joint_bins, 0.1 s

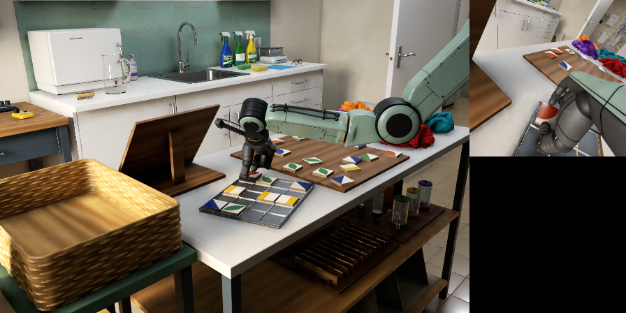R joints -49 34 64 -39 -96 106, 601 386 19, 19 12 -98, 54 -84 0, 26, tips 21 25 129, 22 86 131, 8 54 75, -14 52 67. Torso joints 673. Base. Camera -402 1029 488, 82 -48 -32, -51 -86 -2

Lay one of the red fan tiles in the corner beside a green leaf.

128 128 126 128 129 129 23 128 128 128 128 128 128 128 128 128 128 128 128 128 128 128 128
